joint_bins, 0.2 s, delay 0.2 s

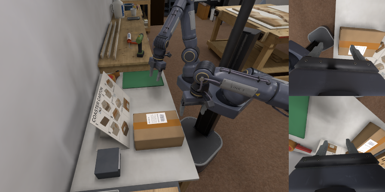R joints 61 0 61 129 -30 42 18, 348 -251 1043, 20 0 -98, 0 100 0, 60. L joints 29 55 82 100 -64 95 -59, 433 113 1073, 0 0 -100, 83 -56 0, 90. Torso joints 580. Base. Camera 873 329 1591, -44 -59 -68, -78 62 -3

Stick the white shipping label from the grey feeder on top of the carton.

done
